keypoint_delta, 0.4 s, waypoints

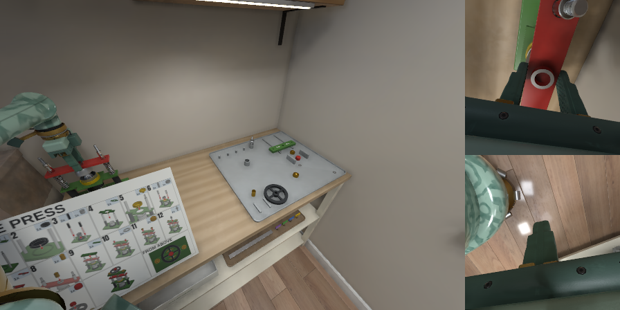R 305 949 -97, 11 98 17, 91 -17 37, 0. L -566 382 435, 0 100 -1, -49 1 87, 39. Base. Head 20 38. Camera 1415, 0 61 79, 100 0 0

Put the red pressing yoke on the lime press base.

R500500500 L501499499493501512506501490 B500500500
